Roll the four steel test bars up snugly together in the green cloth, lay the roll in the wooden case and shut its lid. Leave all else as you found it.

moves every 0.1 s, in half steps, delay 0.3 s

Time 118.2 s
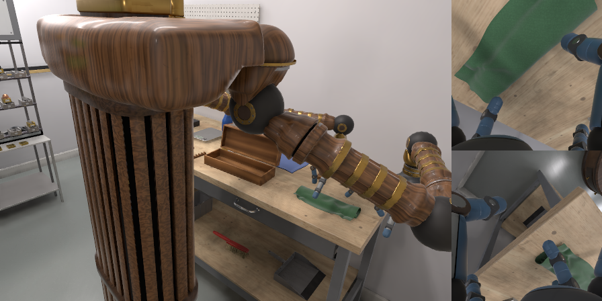C524 R657656465500600500427500568084t500448679i646500658m500552679r354500658e610591371 L621664530500600500428500569130t500575679i646500657m500425679r354500658e522588566

R493498509500508500500 L491496503500488500500t500495500m500506500
R487502524500522500500 L480498509500464500500t500489500m500511500
R481506536500532500500 L474500516500448500500t500488500m500512500
R480504539500534500500 L471500519500444500500t500488500m500512500
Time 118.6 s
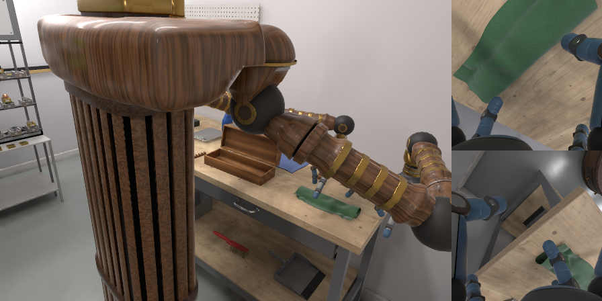C524 R657656465500600500427500568084t500448679i646500658m500552679r354500658e610591371 L621664530500600500428500569130t500575679i646500657m500425679r354500658e522588565

R482504538500532500500 L471500519500446500500t500488500m500512500
R483506536500532500500 L472498516500446500500t500499500m500501500e481514513
R481506536500534500500 L471500514500446500500t500491498i498500502m500513498r503500502
R481504536499534498500 L472498516500446500500t500497500i499500500m500502500r500500499
